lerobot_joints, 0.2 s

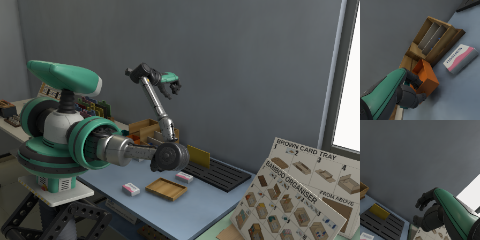R joints 89 74 -16 134 76 -98 46, 399 -268 1255, 50 0 -87, 87 1 50, 18, tips 15 30 124, 24 63 125, 7 63 125, -10 41 66, -21 39 59. L joints 46 69 -60 127 7 -71 63, 513 276 822, 28 31 -91, -96 3 -28, 3, tips 16 -36 125, 25 -54 125, 6 -55 125, -10 -43 56, -22 -41 51. Torso joints 205. Base. Camera -564 -1164 1605, 71 62 -33, 67 -75 1
{"right_j1.pos": 88.5, "right_j2.pos": 73.6, "right_j3.pos": -15.7, "right_j4.pos": 133.5, "right_j5.pos": 75.9, "right_j6.pos": -98.3, "right_j7.pos": 46.1, "right_grip.pos": 19, "right_thumb_x.pos": 15.0, "right_thumb_y.pos": 30.2, "right_thumb_z.pos": 124.3, "right_index_x.pos": 23.5, "right_index_y.pos": 63.5, "right_index_z.pos": 125.0, "right_middle_x.pos": 6.7, "right_middle_y.pos": 63.3, "right_middle_z.pos": 125.4, "right_ring_x.pos": -9.8, "right_ring_y.pos": 40.5, "right_ring_z.pos": 65.7, "right_little_x.pos": -21.4, "right_little_y.pos": 38.7, "right_little_z.pos": 59.3, "left_j1.pos": 46.4, "left_j2.pos": 68.7, "left_j3.pos": -60.3, "left_j4.pos": 126.9, "left_j5.pos": 7.1, "left_j6.pos": -70.6, "left_j7.pos": 63.0, "left_grip.pos": 3, "left_thumb_x.pos": 16.4, "left_thumb_y.pos": -36.2, "left_thumb_z.pos": 124.7, "left_index_x.pos": 24.6, "left_index_y.pos": -53.8, "left_index_z.pos": 125.2, "left_middle_x.pos": 6.5, "left_middle_y.pos": -55.0, "left_middle_z.pos": 125.1, "left_ring_x.pos": -10.3, "left_ring_y.pos": -42.8, "left_ring_z.pos": 55.6, "left_little_x.pos": -21.9, "left_little_y.pos": -41.5, "left_little_z.pos": 50.7, "t1.pos": 205.0, "forward.pos": 0.0, "left.pos": 0.0, "turn_left.pos": 0.0}

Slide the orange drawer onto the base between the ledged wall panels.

{"right_j1.pos": 88.5, "right_j2.pos": 73.6, "right_j3.pos": -15.7, "right_j4.pos": 133.5, "right_j5.pos": 75.9, "right_j6.pos": -98.3, "right_j7.pos": 46.1, "right_grip.pos": 19, "right_thumb_x.pos": 15.3, "right_thumb_y.pos": 30.9, "right_thumb_z.pos": 124.4, "right_index_x.pos": 23.6, "right_index_y.pos": 63.5, "right_index_z.pos": 125.0, "right_middle_x.pos": 6.7, "right_middle_y.pos": 62.7, "right_middle_z.pos": 125.4, "right_ring_x.pos": -9.8, "right_ring_y.pos": 40.6, "right_ring_z.pos": 65.5, "right_little_x.pos": -21.2, "right_little_y.pos": 38.6, "right_little_z.pos": 59.3, "left_j1.pos": 46.8, "left_j2.pos": 69.2, "left_j3.pos": -60.1, "left_j4.pos": 125.1, "left_j5.pos": 7.8, "left_j6.pos": -66.9, "left_j7.pos": 61.4, "left_grip.pos": 0, "left_thumb_x.pos": 19.2, "left_thumb_y.pos": -53.5, "left_thumb_z.pos": 118.5, "left_index_x.pos": 21.3, "left_index_y.pos": -42.1, "left_index_z.pos": 120.1, "left_middle_x.pos": 5.8, "left_middle_y.pos": -48.0, "left_middle_z.pos": 121.6, "left_ring_x.pos": -10.6, "left_ring_y.pos": -42.2, "left_ring_z.pos": 56.0, "left_little_x.pos": -21.4, "left_little_y.pos": -41.5, "left_little_z.pos": 50.8, "t1.pos": 205.1, "forward.pos": 0.1, "left.pos": 0.2, "turn_left.pos": 0.0}
